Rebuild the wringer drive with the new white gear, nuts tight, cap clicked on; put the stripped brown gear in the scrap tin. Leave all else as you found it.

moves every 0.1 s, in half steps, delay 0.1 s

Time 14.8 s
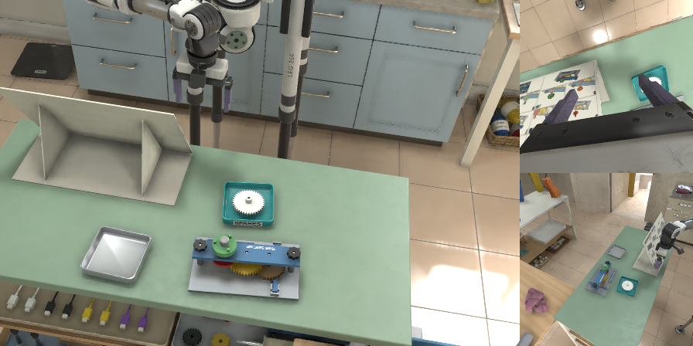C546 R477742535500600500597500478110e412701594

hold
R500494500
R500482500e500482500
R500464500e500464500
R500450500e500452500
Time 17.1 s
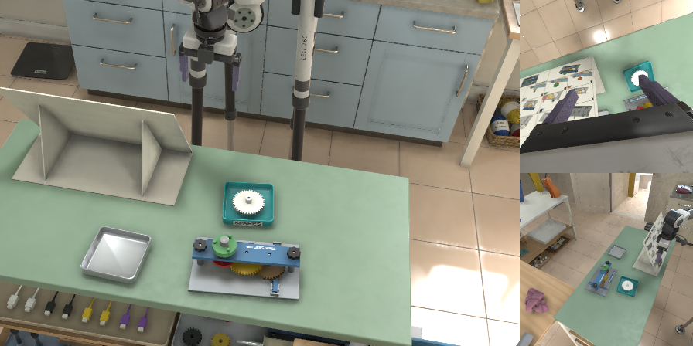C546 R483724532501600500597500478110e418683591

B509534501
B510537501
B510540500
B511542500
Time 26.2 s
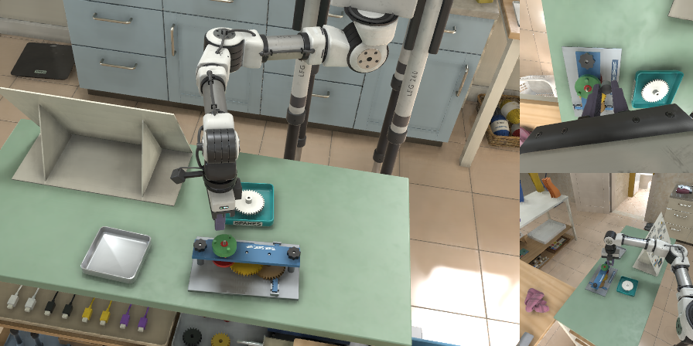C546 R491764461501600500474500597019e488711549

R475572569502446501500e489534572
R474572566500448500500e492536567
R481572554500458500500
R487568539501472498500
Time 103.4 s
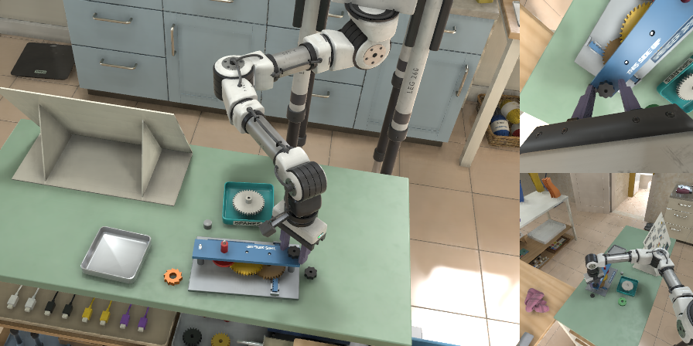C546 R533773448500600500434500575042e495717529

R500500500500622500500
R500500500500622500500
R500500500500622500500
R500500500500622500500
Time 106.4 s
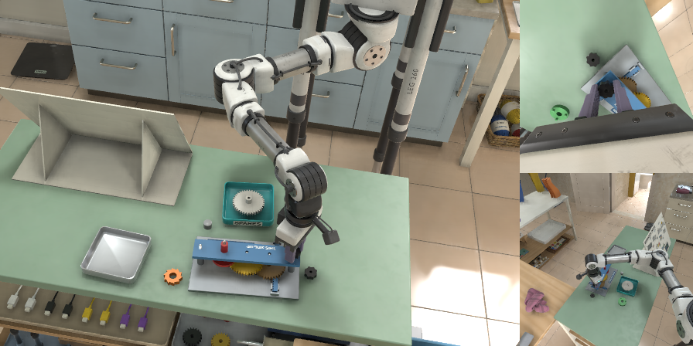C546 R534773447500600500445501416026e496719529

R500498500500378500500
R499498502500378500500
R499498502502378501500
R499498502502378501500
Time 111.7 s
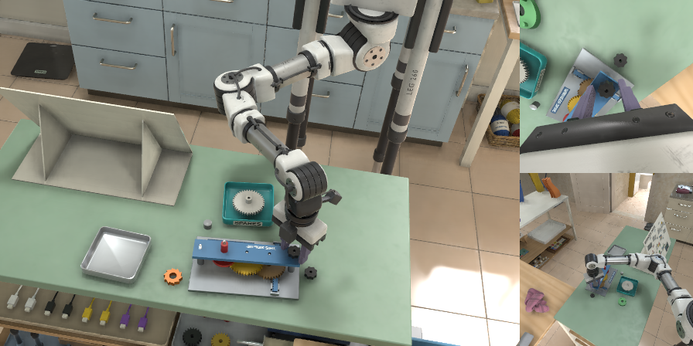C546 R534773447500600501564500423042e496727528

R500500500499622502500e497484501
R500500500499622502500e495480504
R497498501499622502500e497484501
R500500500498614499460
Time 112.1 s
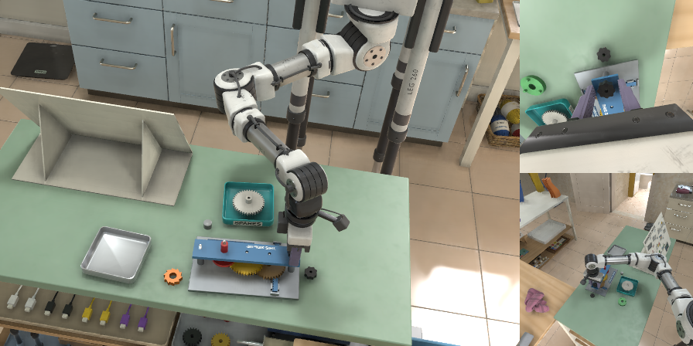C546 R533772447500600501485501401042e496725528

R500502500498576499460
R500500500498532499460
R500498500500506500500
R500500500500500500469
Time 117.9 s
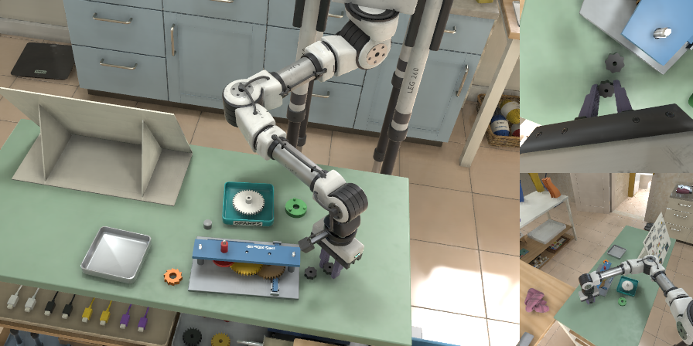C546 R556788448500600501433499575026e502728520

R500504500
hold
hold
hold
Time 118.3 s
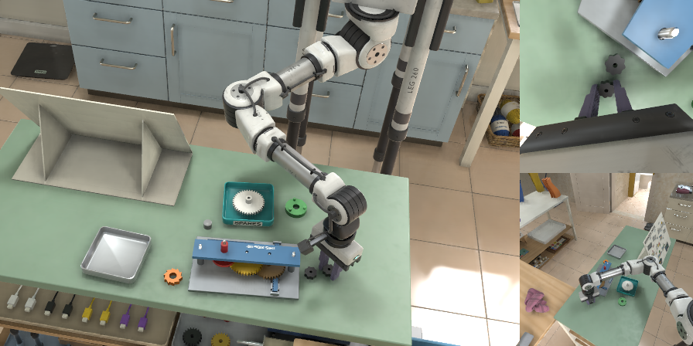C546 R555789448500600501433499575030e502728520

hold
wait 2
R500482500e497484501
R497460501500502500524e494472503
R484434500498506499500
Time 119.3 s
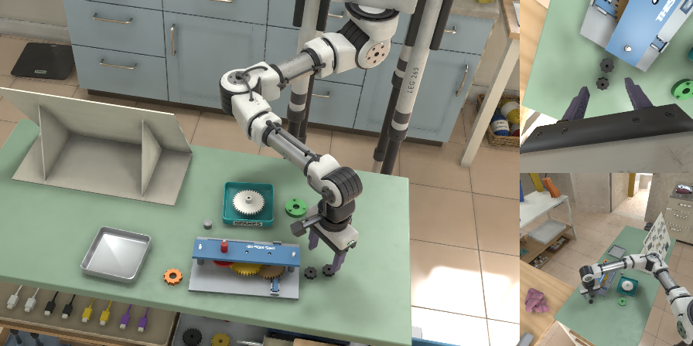C546 R549775448500600500440500580066e499721523

R397464503501540498500e476476542
R392474503500540500500e480482539
R392476503500540500500e482486536
R392470503500540500500
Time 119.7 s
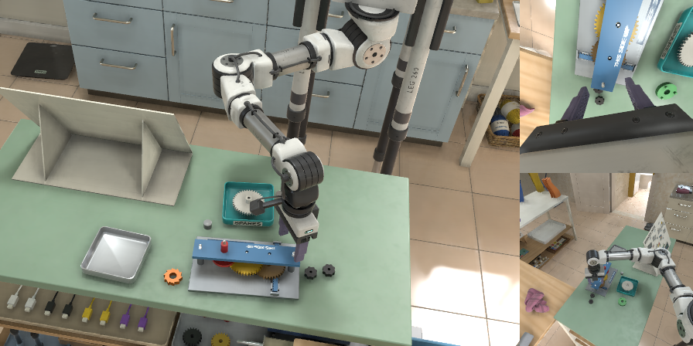C546 R529767449501600500463500593066e494717532

R393474506500540500500
R394472504500540500500
R398476502499538502500e494484515
R421494501499530502500e497488510
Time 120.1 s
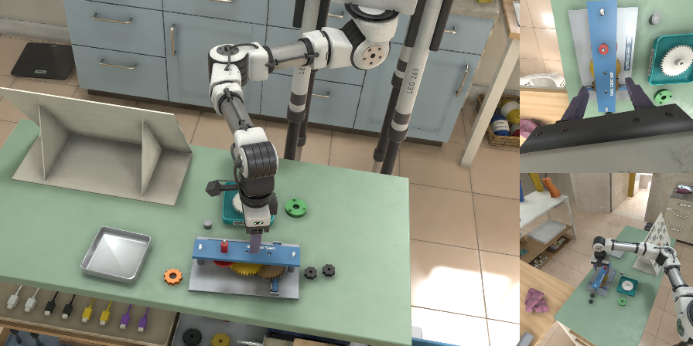C546 R507761449501600500490500600066e492714537

R448516503501520503500
R476526502
R490512497500502500500
R500508500
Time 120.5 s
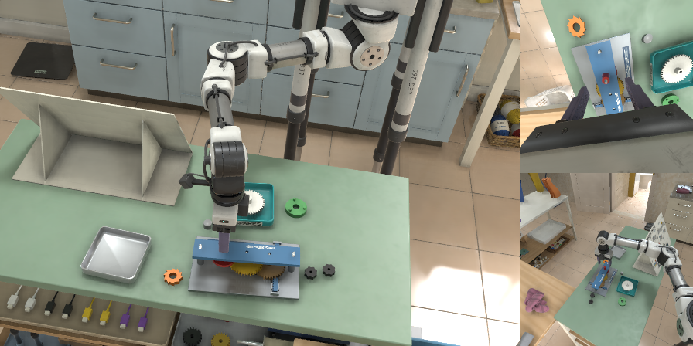C546 R495762449500600501506499600066e491713539

hold
hold
hold
hold
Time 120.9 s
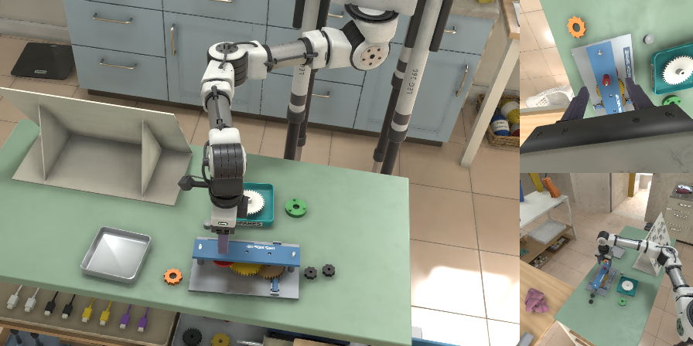C546 R495764449500600500506500600066e491714539

R500522500
R500544500
R499560502
R498554499
R498538499
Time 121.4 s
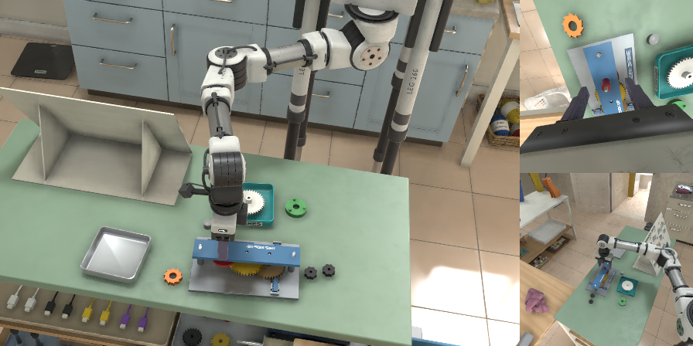C546 R495770449500600500505500600066e491718539

R500518500
R500506500
hold
hold
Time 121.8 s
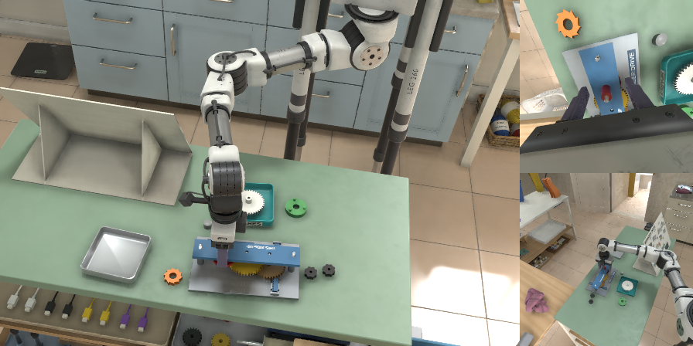C546 R495776449500600500505500600066e491721539

R500500500500500500460
R500498500500500500460
R500498500500500500460
hold
R500500500500500500460
R500500500500500500460
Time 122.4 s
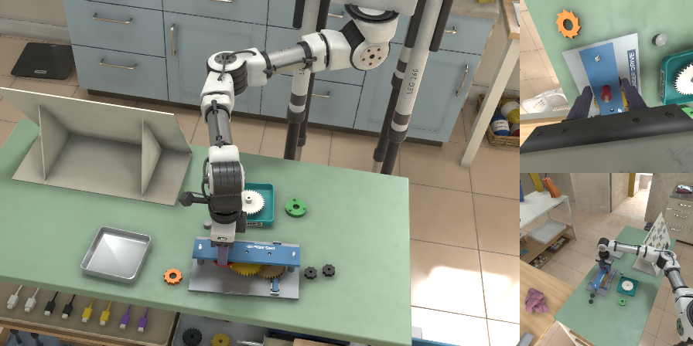C546 R495776449500600500505500600048e491721539

R500500500500500500490
R500500500500500500490
R500500500500500500490
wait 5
R500482500e499484502
R500462500
R500440500
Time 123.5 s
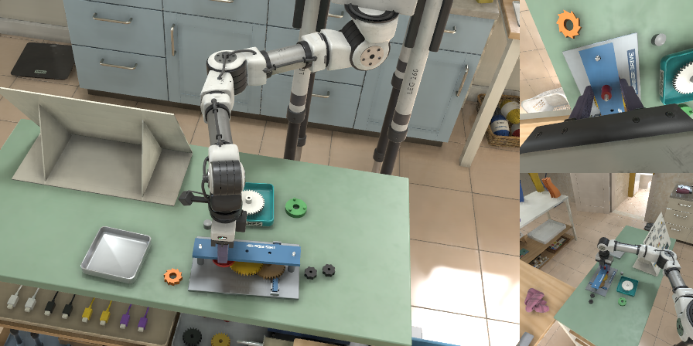C546 R495774449500600500505500600048e491720539

R508434502500502500500
R533444507500512500500
R563464515500522500500
R589490521501530498500e498492508
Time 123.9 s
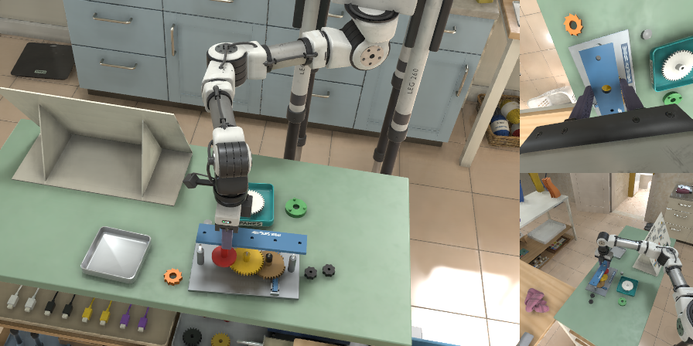C546 R499762450500600500511500599048e491715539

R603510526501534498500
R609526527501536498500
R607532526501538498500
R605536525501536498500e504518489
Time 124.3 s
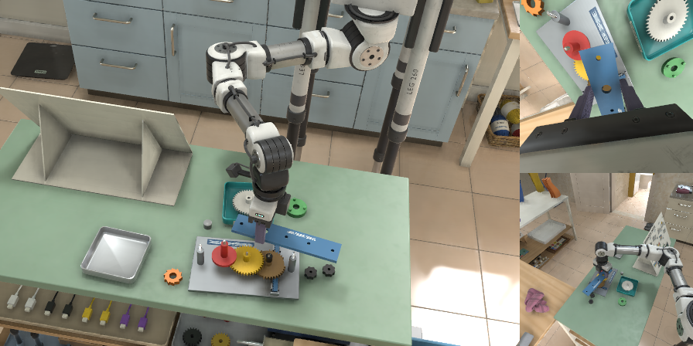C546 R519764456500600500534500594048e491715540

R605540525500536500500e505520487
R605544525500536500500e510524478
R604548524501536498500e510528474
R599550524501534498500
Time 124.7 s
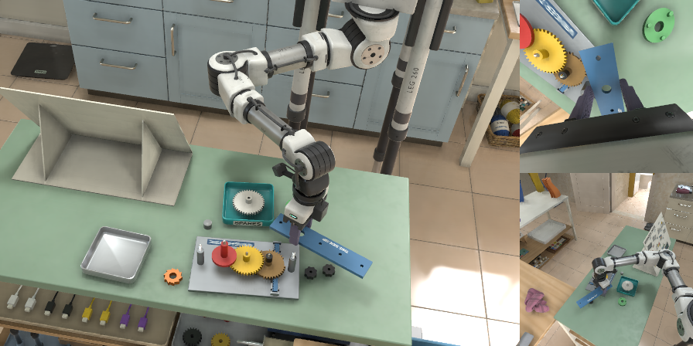C546 R540772461499600501556500583048e492720537

R596552525500532500500
R581552519498528499500
R563560515498522499500
R535550508
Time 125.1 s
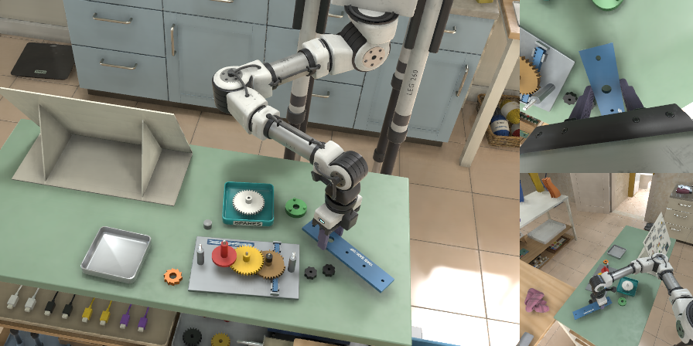C546 R558783466500600500572500569048e495726531

R512536502
R500520500
R498510499500500500514
R500508500
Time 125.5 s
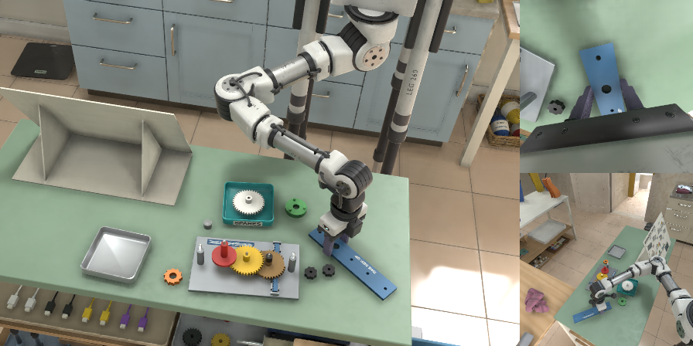C546 R561789466500600500575500567048e496731529

hold
hold
hold
hold
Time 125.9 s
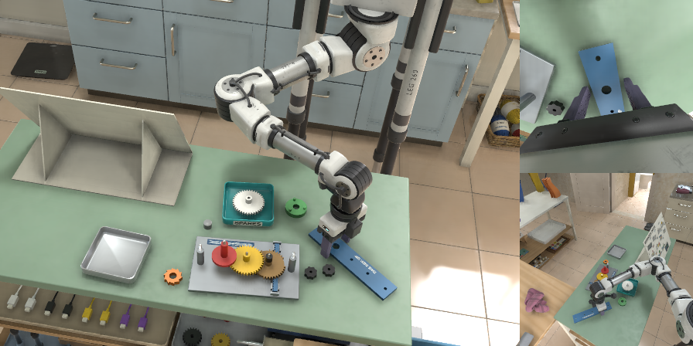C546 R561789466500600501575499567062e496731529

R498504499
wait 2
R500492500e501490498
R497476498500498500472e497480501
R478448490500488500500e494464503
R455428482500476500500
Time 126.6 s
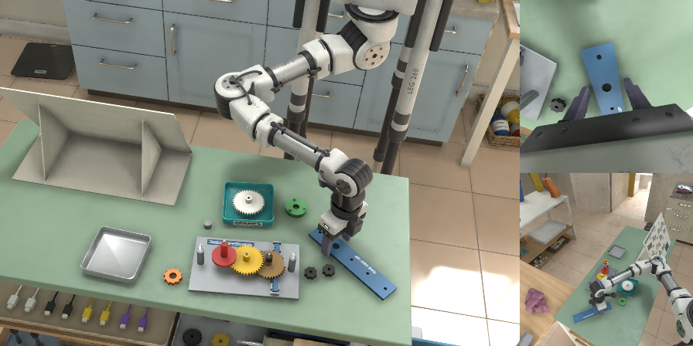C546 R560786466500600501574499567062e496729529

R430420469500462500500
R415428463500454500500
R405444457500448500500
R398458456500444500500e493470512
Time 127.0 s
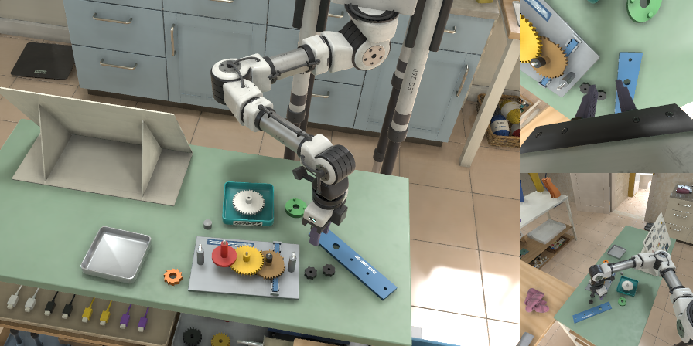C546 R546772460500600500553499585034e494721532

R393476453500440500500e496478507
R393490453499440502500e498484503
R415512463499452502500
R445526476499468502500
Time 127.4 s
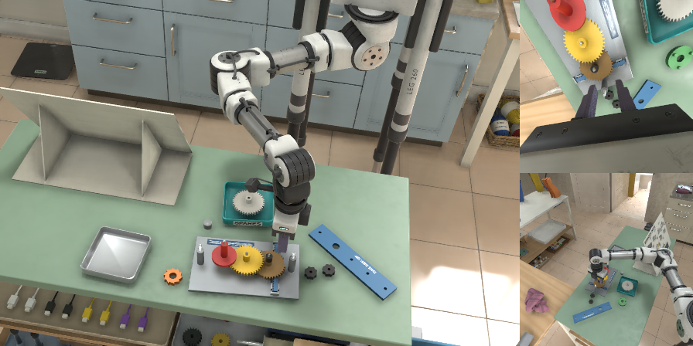C546 R525768450501600501516499599034e493717534

R475528488500484500500
R491520495
hold
R500504500499500502500
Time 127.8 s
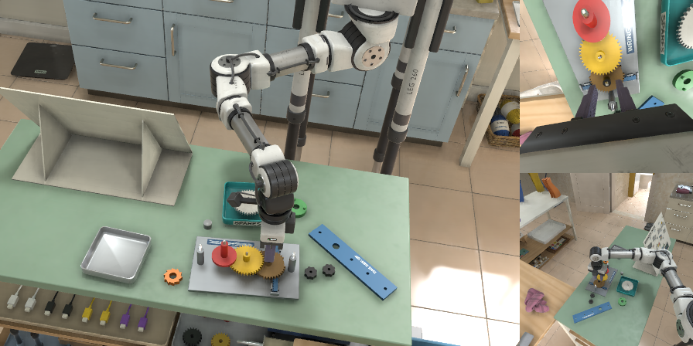C546 R520772448501600501506499600034e493719533

hold
hold
hold
R502522501
R502542501
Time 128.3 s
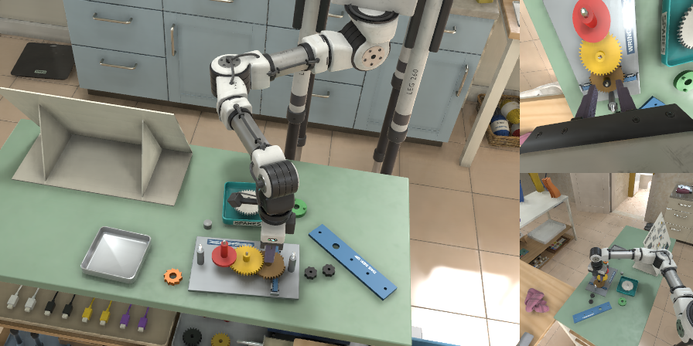C546 R520773448500600500506500600034e493719534

R501542503
R500522500
hold
R500500500
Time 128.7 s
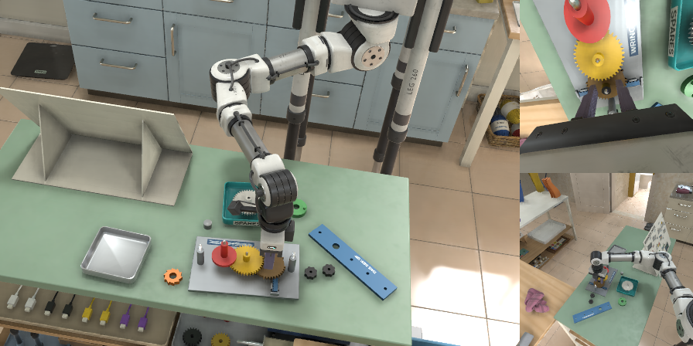C546 R520779448500600500506500600034e493723534

hold
R500500500500500500466
R500500500
hold
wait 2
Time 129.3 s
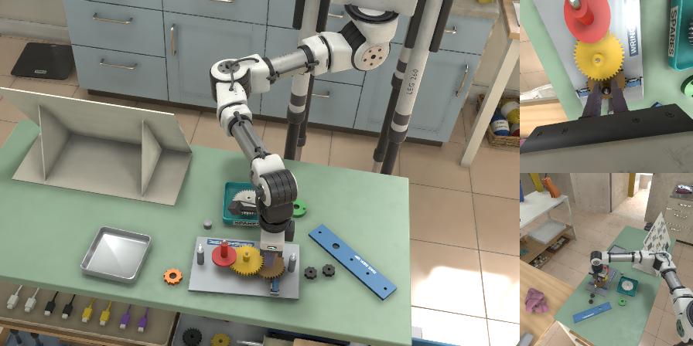C546 R520779448500600500506500600016e493723534

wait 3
R500472500
R505448503e498466499
R525440512
R550456526
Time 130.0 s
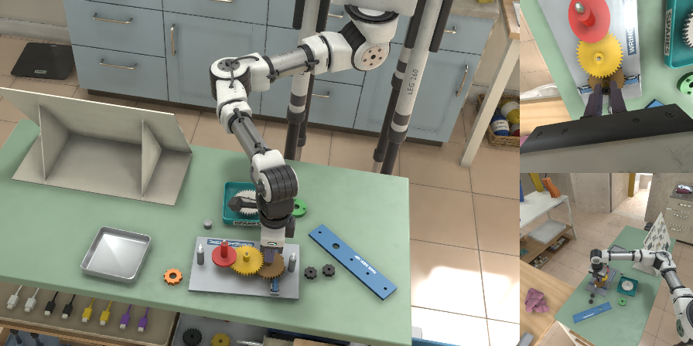C546 R521774448500600500506500600015e493720534

R571486538
R579516543
R576548541
R564568534e502532501
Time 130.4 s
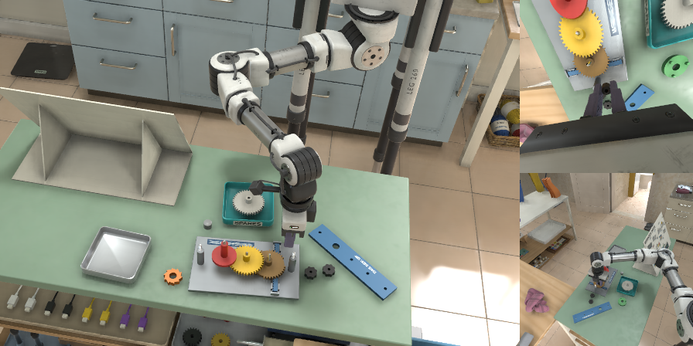C546 R533770455500600500506500600015e493719535

R547576527
R531572518
R516556509
R505538503
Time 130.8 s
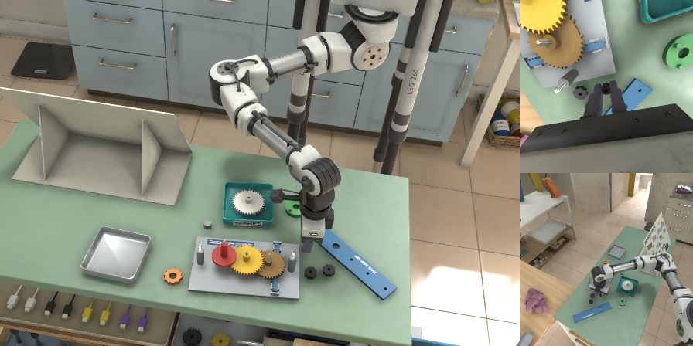C546 R543784461500600500506500600015e493726536

R500522500
R500512500500500500515
hold
R500504500
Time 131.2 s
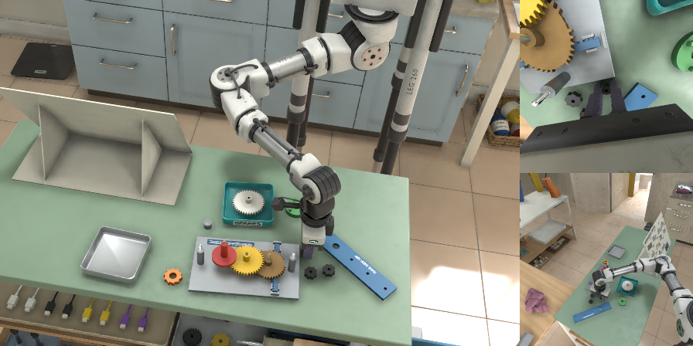C546 R544789461500600500506500600015e493729536

hold
hold
hold
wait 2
R500484500
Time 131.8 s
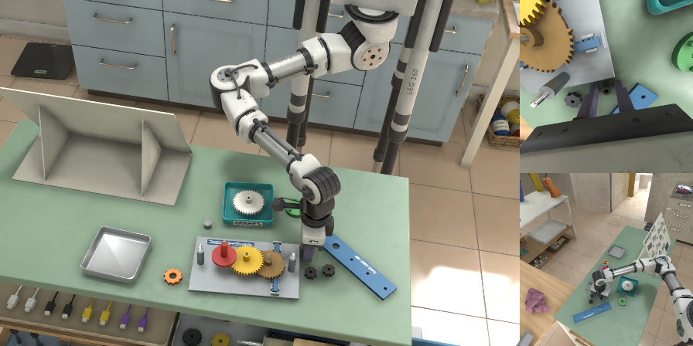C546 R544790461500600500506500600030e493729536

R497464498500500500504
R480438495e495462502
R459428491
R434428486
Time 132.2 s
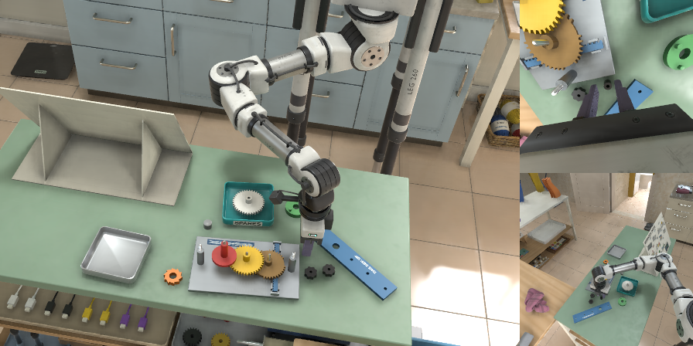C546 R541781461500600500506500600034e493726536

R419440481
R404450478
R400458478e494470515
R400460478
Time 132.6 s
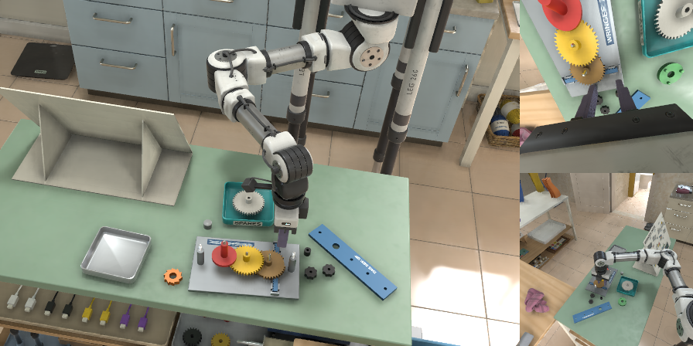C546 R525770456501600500506500600034e491719539

R400460478
R400460478
R403464480
R424486484e503482490
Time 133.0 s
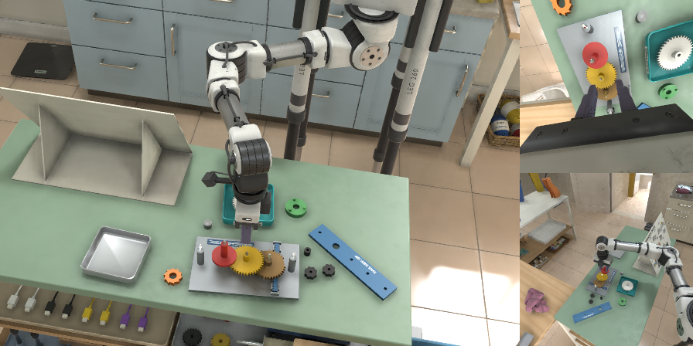C546 R504762452501600501506499600034e491714540

R449508489e502494492
R476518493
R493514496
R500510500
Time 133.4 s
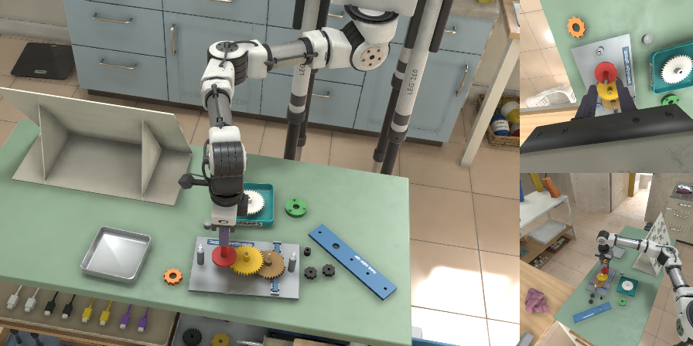C546 R495763449501600501506499600034e491713539

hold
hold
hold
R500518500
R498536499
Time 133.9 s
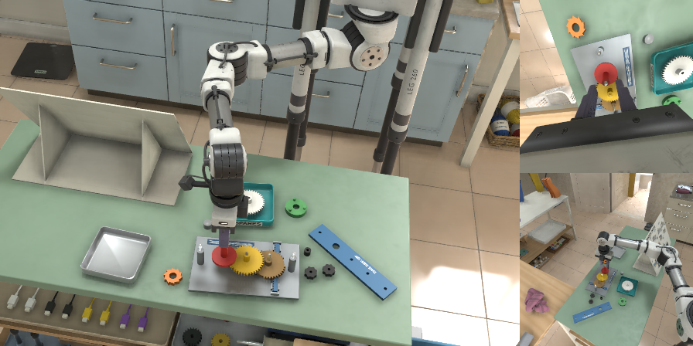C546 R495764450500600500506500600034e491714539

R498548499
R498544499
R500532500
R500518500
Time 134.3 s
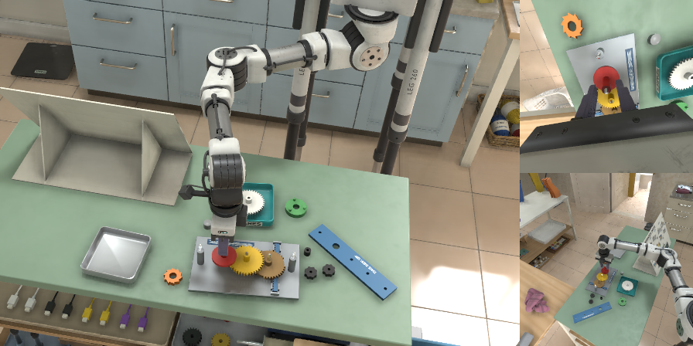C546 R495771449500600500506500600034e491718539

hold
R500500500
R500500500500500500466
hold
hold
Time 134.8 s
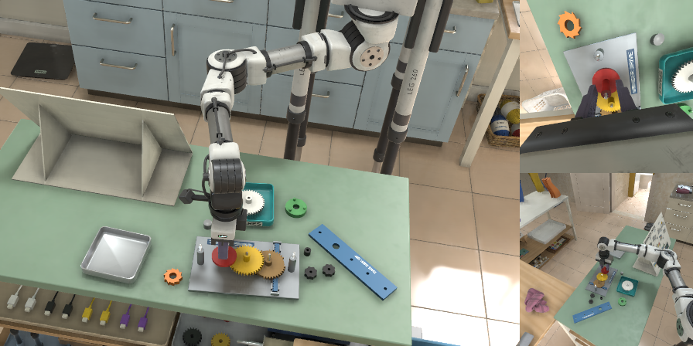C546 R495774449500600500506500600034e491720539

hold
hold
hold
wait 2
R500482500
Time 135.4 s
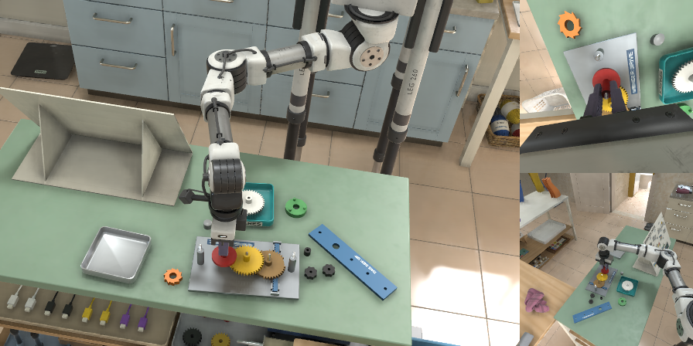C546 R495774449500600500506500600015e491720539

R500462500
R502442501e499464497
R502434501e501458498
R502426501e502456497
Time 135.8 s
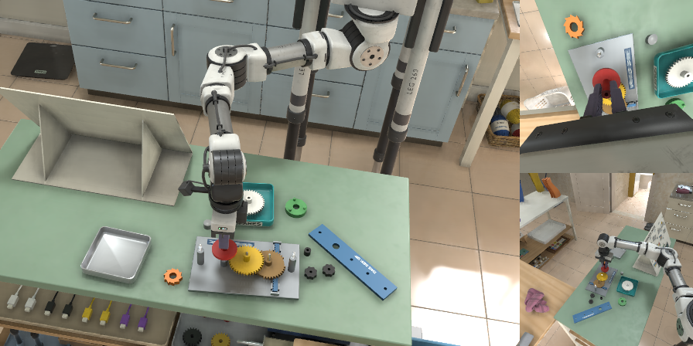C546 R495766449500600500506500600015e491716539

R507430504
R530450520
R560478541
R577512555
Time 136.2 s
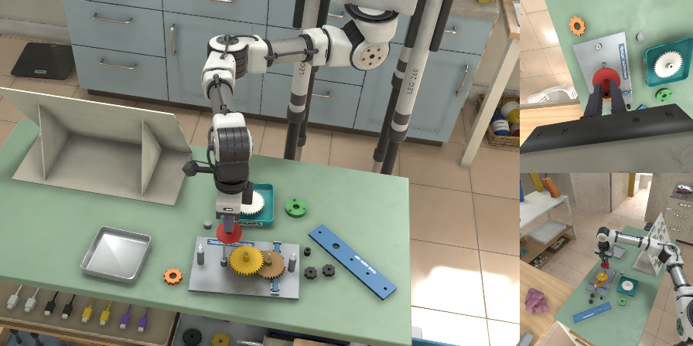C546 R499754452500600500506500600015e491709539

R585540560e486522545
R589558562e488528541
R591560563e489530535
R591560563
